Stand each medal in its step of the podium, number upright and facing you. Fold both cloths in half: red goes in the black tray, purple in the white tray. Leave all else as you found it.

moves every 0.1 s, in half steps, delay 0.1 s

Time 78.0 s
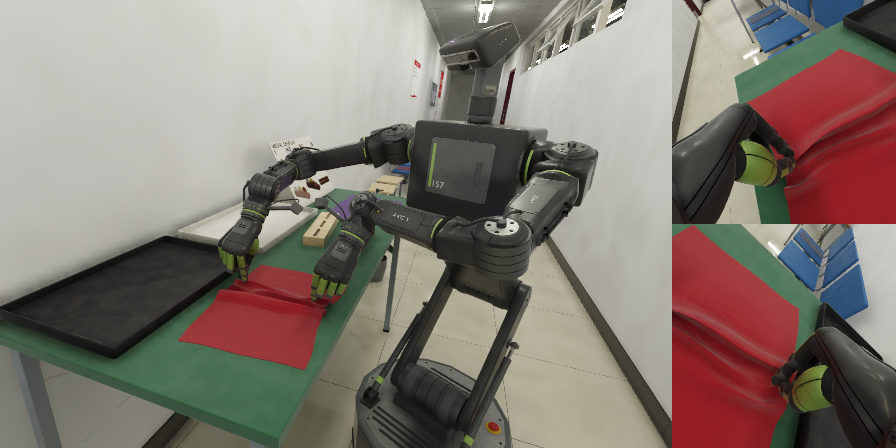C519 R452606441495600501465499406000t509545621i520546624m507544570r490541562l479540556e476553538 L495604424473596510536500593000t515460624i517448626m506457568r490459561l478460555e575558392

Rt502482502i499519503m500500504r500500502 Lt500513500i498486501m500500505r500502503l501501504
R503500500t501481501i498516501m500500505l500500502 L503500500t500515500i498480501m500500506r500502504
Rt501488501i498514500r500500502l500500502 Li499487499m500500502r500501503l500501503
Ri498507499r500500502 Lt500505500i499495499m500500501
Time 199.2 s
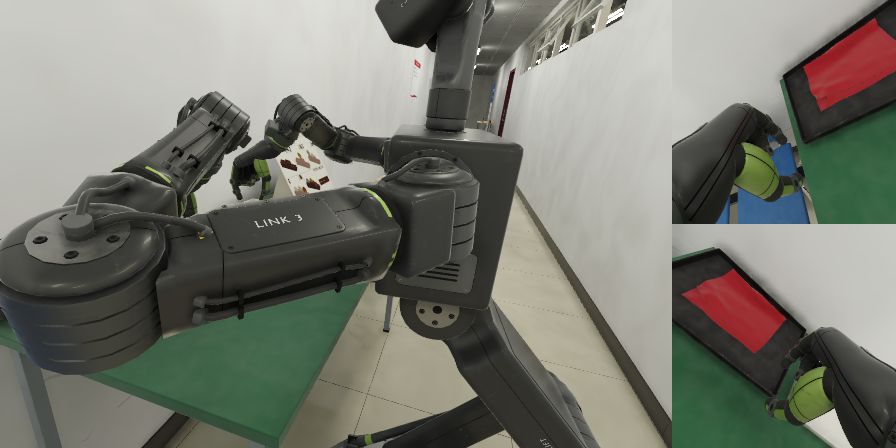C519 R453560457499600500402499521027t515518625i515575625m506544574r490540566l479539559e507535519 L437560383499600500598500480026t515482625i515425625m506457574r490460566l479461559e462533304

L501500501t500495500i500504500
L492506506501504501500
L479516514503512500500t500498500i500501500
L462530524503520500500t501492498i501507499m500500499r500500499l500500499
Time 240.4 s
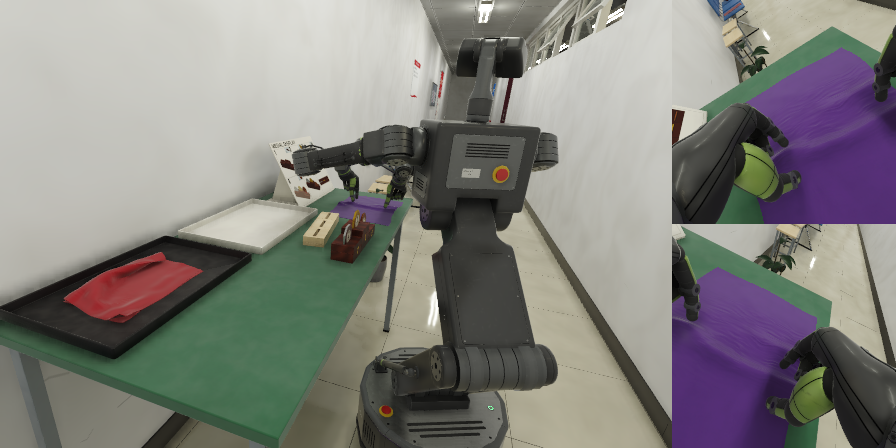C519 R562606623474596508535501594026t514518624i516575626m506544574r490541564l478540557e643565591 L529604638521598494465502406023t514480624i515427627m507456574r490460566l478461559e480553549

R506496505r500499501l500499501 L541502491490500475500
R504498504503500500500t500501501i499499500r500499501 L532502491492500482500
R504500504 L520502493497500489500
R504500504i500499500l501499501 L510508495498500496500t500499500i500501500
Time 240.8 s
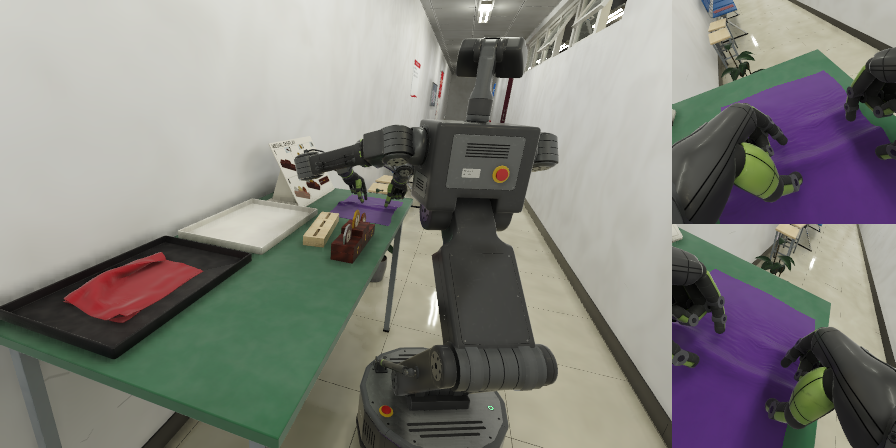C519 R563606624474596509535501594028t514517624i515577626m506544574r490541565l478540559e643564592 L538604636539591487465501406024t515480624i515426626m507456574r490460566l478461559e482557550

R504500504 L506514497
R504500504 L504516498
R504502504 L503516497500500500500
L501512499
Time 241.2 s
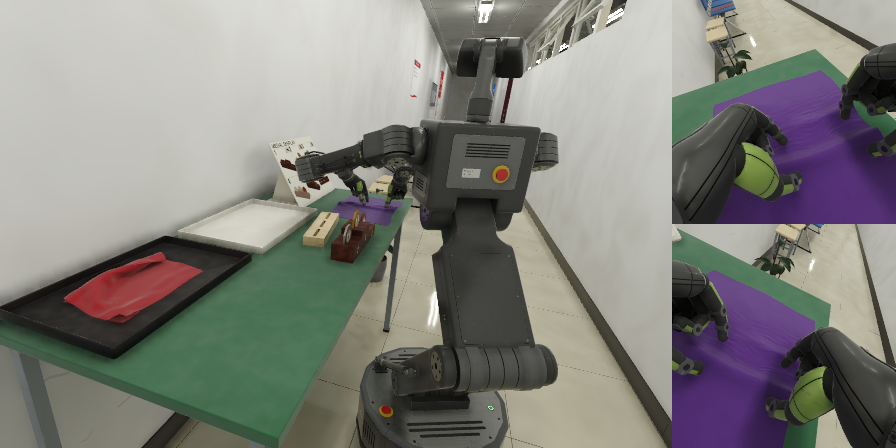C519 R563607625474596509535500594027t515518625i515576626m506544574r490540566l479539560e644564592 L540607636541590486465501406023t515480624i515426626m507456574r490460566l478461559e483558550

L501508499
R501498499 L501504499
L501502499
L501500499
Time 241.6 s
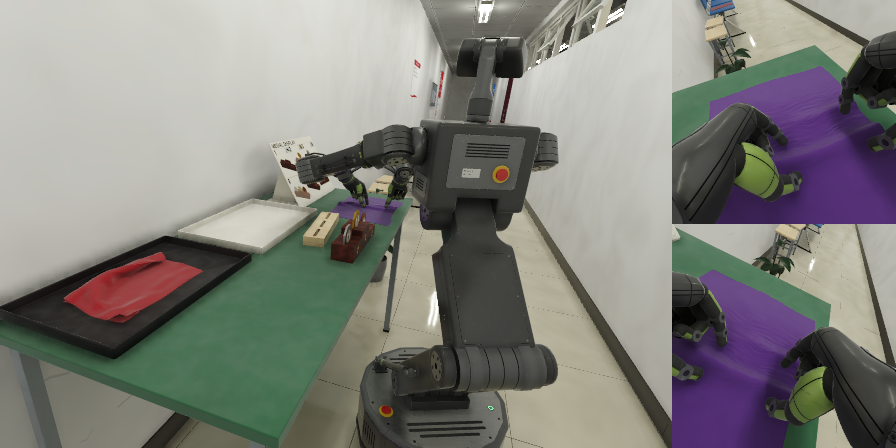C519 R563607626474596509535500594027t515518625i515576626m506544574r490540566l479539560e644565592 L540610636541590486465501406023t515480624i515426626m507456574r490460566l478461559e483560550

hold
hold
L501498499t500495500i500506500
L501500499
Li500506500
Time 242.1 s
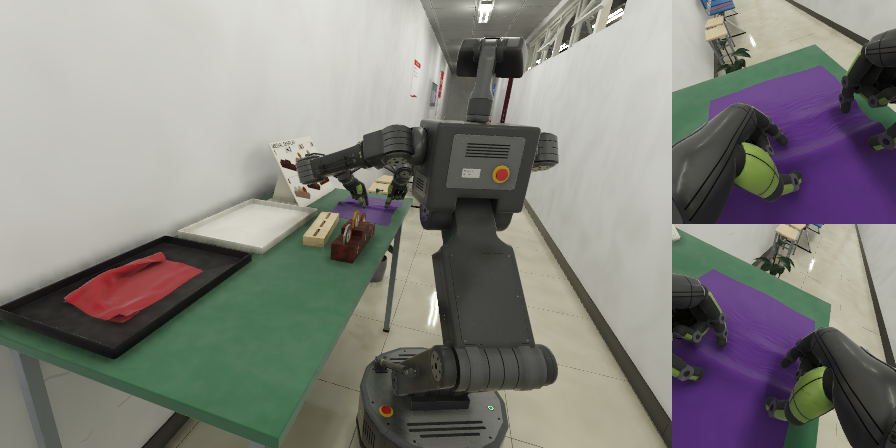C519 R563607626474596509535500594027t515518625i515576626m506544574r490540566l479539560e644565592 L540610636541590486465501406021t515478624i515428626m507456574r490460566l478461559e483560550

Lt500496500i500506500
Li500506500
Lt499496500i500506500
L503496497t500496500i501507500
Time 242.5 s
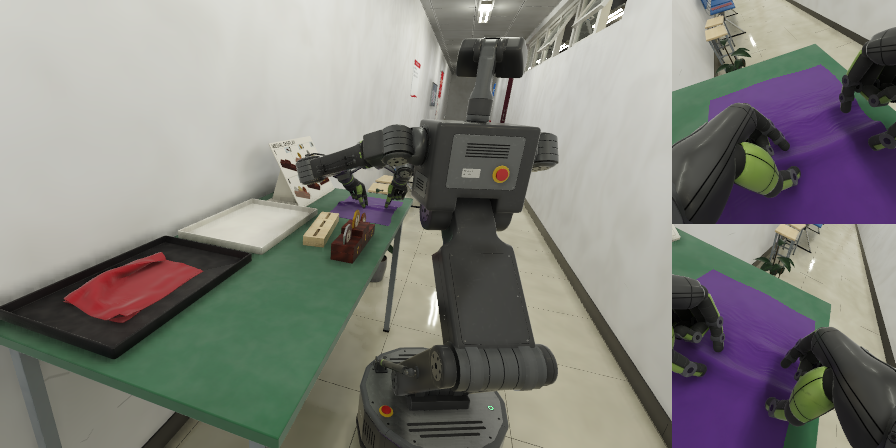C519 R563607626474596509535500594027t515518625i515576626m506544574r490540566l479539560e644565592 L540611636541590486465501406012t515473624i515436626m507456574r490460566l478461559e483560550

Lt500496500i501507500
L501494499t500496500i501507500
Lt500496500i501507499
Lt500496500i501507499
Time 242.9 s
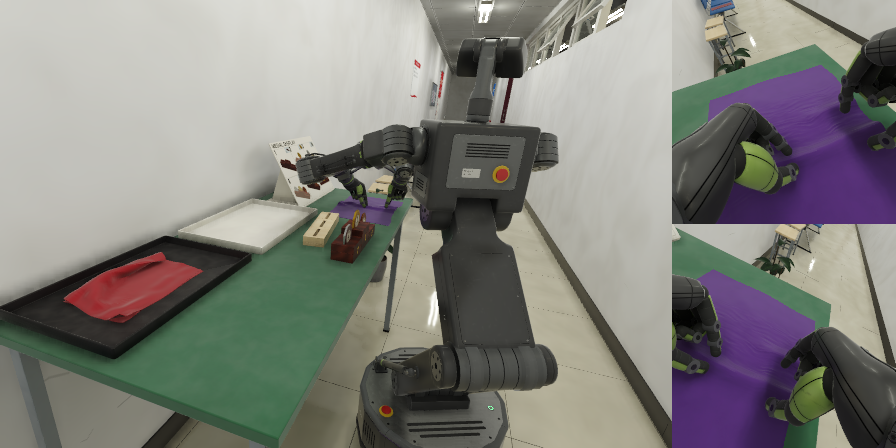C519 R563607626474596510535500594027t515518625i515576626m506544574r490540566l479539560e644565592 L540610636541590486465501406003t515468624i516444626m507456574r490460566l478461559e483560550

L501496499t500495500i501506499
L501494499t500495500
Lt499495500i500504499
Lt500494500
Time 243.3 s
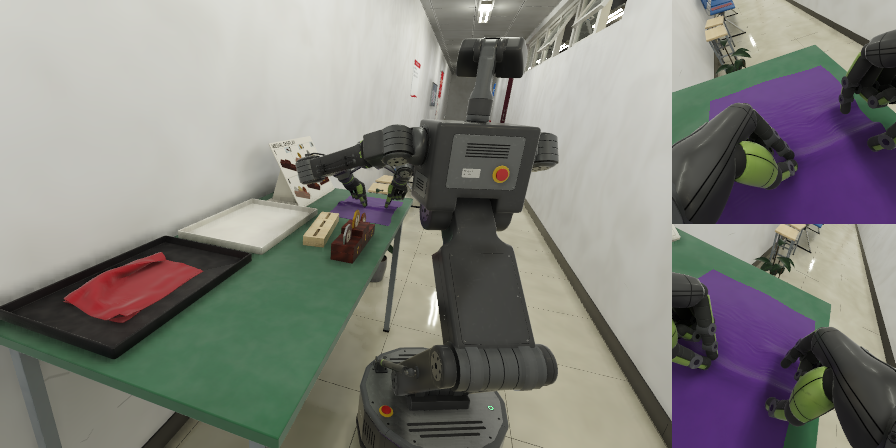C519 R563607626474596510535500594027t515518625i515576626m506544574r490540566l479539560e644565592 L540610636541590486465501406000t515464625i517452625m507456574r490460566l478461559e483560550

L501494499t500493500
L501492499t500492499
L501490499t500491499
L504486498t501493498
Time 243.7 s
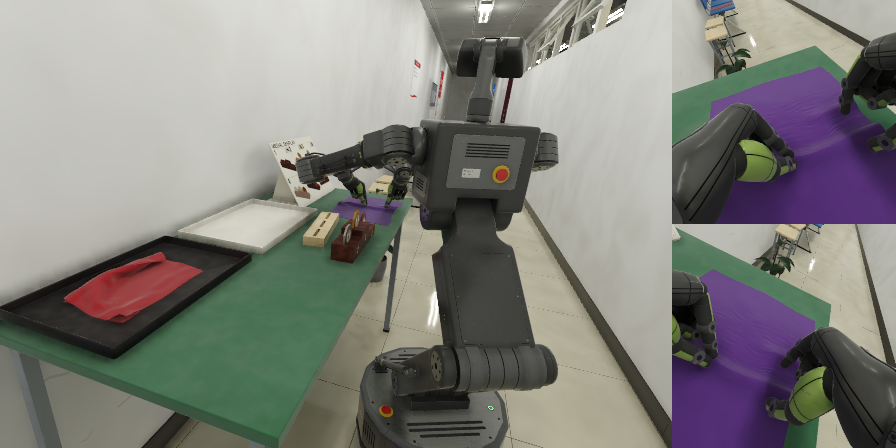C519 R563607626474596510535500594027t515518625i515576626m506544574r490540566l479539560e644565592 L540609636541590486465501406000t514461626i517449625m507456574r490460566l478461559e483559550

L504482498t502489496i502509497m500500498r500499498l501500498
L501480499t502484494i503515494m500500497r500500497e496486502
L501478499m500500497r500500497l501499497
L501478499m500500497r500500497
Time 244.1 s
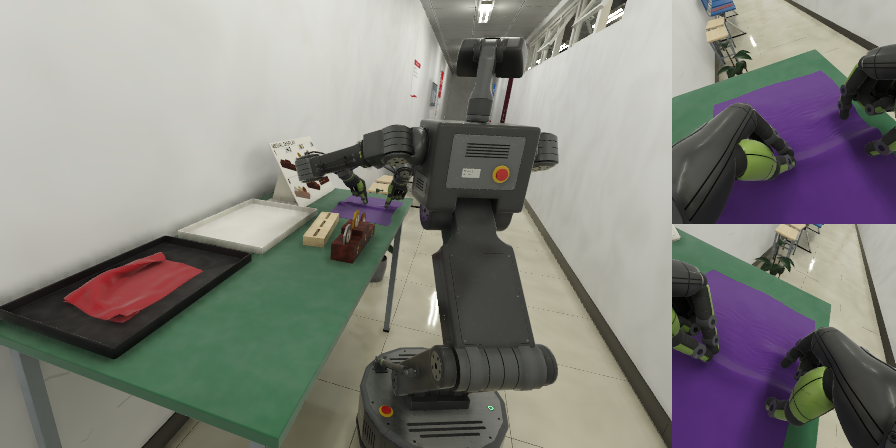C519 R563607626474596509535500594027t515518625i515576626m506544574r490540566l479539560e644565592 L540606636541590486466501406000t514458625i518449626m507456572r490460564l479461558e482558550

L503482497t501491497i498507497m500500497r500500497l501500498
L501488499t501497498i498502499m500500497r500500497l500500498
Lr500499499
Lt501495498i501505499m499500500l500499500
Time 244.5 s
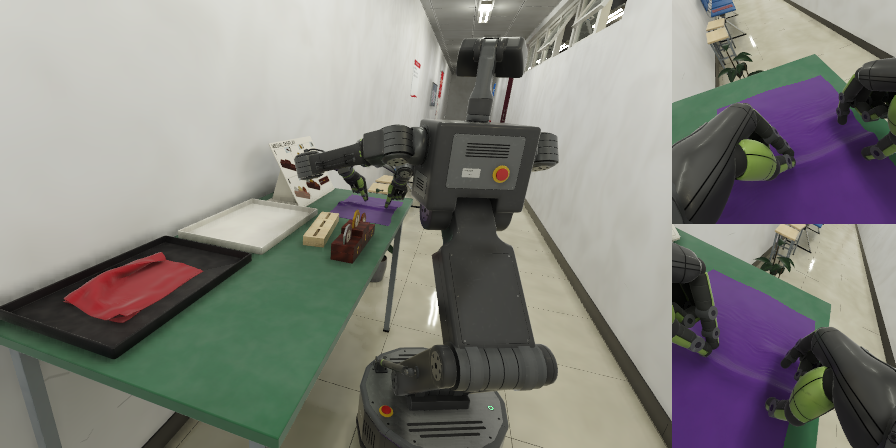C519 R563607626474596510535500594027t515518625i515576626m506544574r490540566l479539560e644565592 L540603636541590486465501406000t514458625i517448626m507456569r490460561l479460555e482556550

Lm500500501
Lt501495498i501504498
L499498499502500504500t500503500i499495501m500500501r500500501l500500501
L492498500503500508500t500518501i497477503m500500504r500501503l500500502
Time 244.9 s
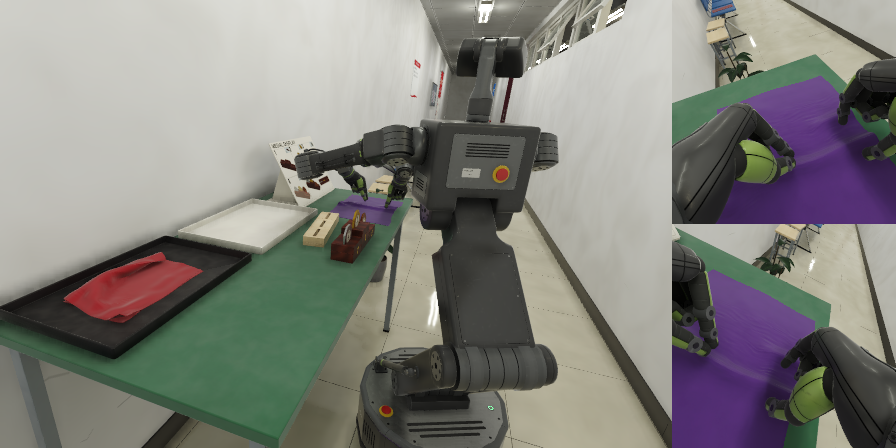C519 R563607626474596509535500594027t515518625i515576626m506544574r490540566l479539560e644565592 L540603636541590486465501406000t514460625i518449625m506456569r490459561l479460555e482556550

L483496504505500513500t501521500i498472502m500500505r500502503
L478496507507500520500t501523499i499474499m500500504r500501503l500500502
L471498508510500525500r500500502l500500502
L468498509511500529500
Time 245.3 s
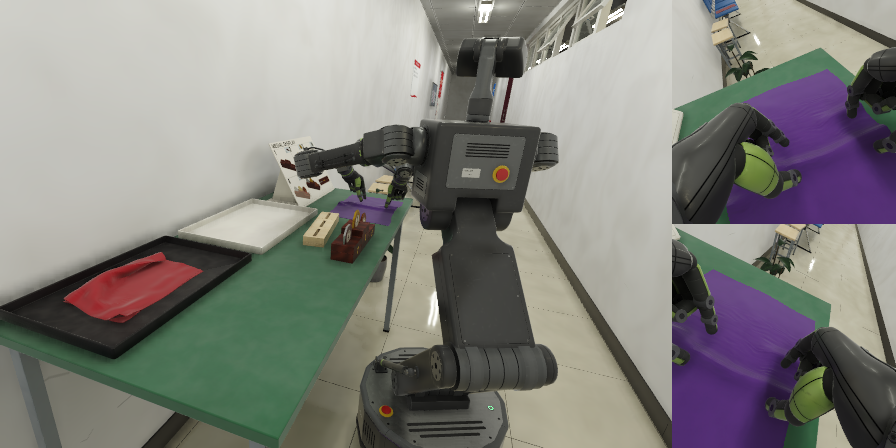C519 R563607626474596510535500594027t515518625i515576626m506544574r490540566l479539560e644565592 L536603637532594489465501406025t515480625i516425628m506456574r490461564l478460557e481554550

L468498509511500532500t500502500i499499499r500499501l500501501
L471498508510500531500
L473498508510500528500t500499500r500500501
L478498507510500525500l501500501
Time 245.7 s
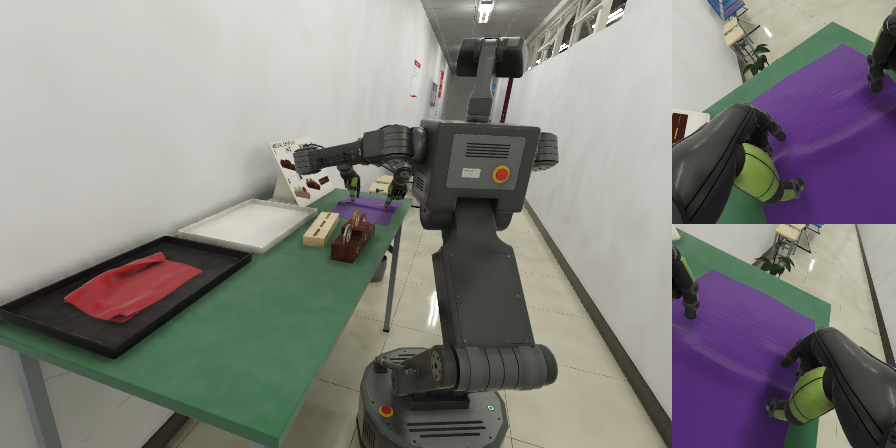C519 R563607626474596510535500594027t515518625i515576626m506544574r490540566l479539560e644564592 L528604640511599497465501406034t515487624i515419625m506456574r490460565l478460559e480552551

L485500502507500520500
R501500499 L490500502505500513500
R501502499 L496504499502500507500
R501506499 L501510499
